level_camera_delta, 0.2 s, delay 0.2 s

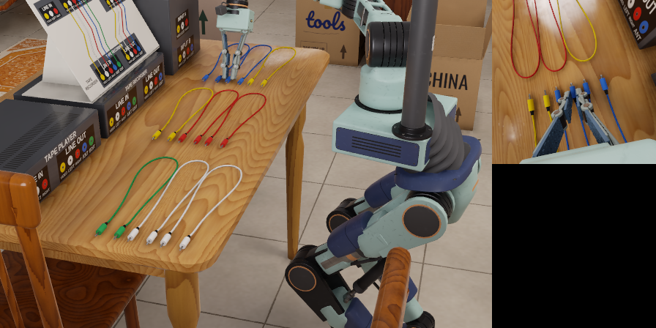R -56 786 2037, -12 91 -40, -96 0 29, 11. Base. Camera 1571, -1 47 88, 100 1 0

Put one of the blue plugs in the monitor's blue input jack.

R500446537500538500489 B500500500
